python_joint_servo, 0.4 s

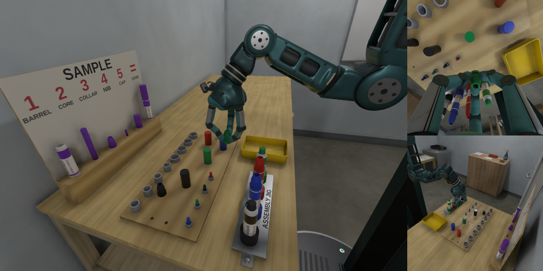R joints -5 -1 119 17 -81 157, 416 63 130, 1 0 -100, -85 -52 -1, 15, tips 0 -15 151, 14 8 151, -13 8 151. Torso joints 805. Base. Camera 289 520 406, 35 -79 -50, -93 -36 -6
arm.servo_j([-0.094, -0.024, 2.083, 0.290, -1.410, 2.739])
arm.gripper.move(0.015)
arm.move_thumb(0.000, -0.015, 0.151)
arm.move_index(0.014, 0.008, 0.151)
arm.move_middle(-0.013, 0.008, 0.151)
torso.move(0.805)
base.move(0.000, 0.000, 0.000)

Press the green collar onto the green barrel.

arm.servo_j([-0.186, -0.239, 2.368, 0.232, -1.466, 2.836])
arm.gripper.move(0.013)
arm.move_thumb(0.000, 0.008, 0.137)
arm.move_index(-0.016, -0.010, 0.129)
arm.move_middle(0.015, -0.009, 0.129)
